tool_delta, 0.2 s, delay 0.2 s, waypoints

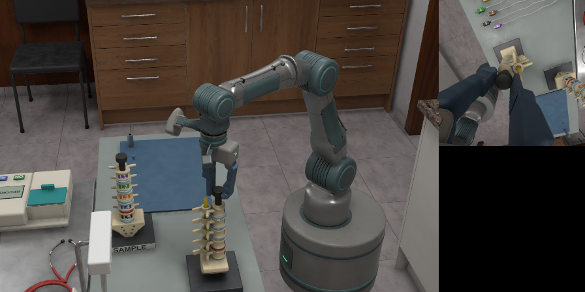R -12 904 1246, -1 100 0, -88 -1 48, 30. Base. Camera 2044, 0 53 85, 100 0 0

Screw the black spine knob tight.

R504501497500500480508 B500499500
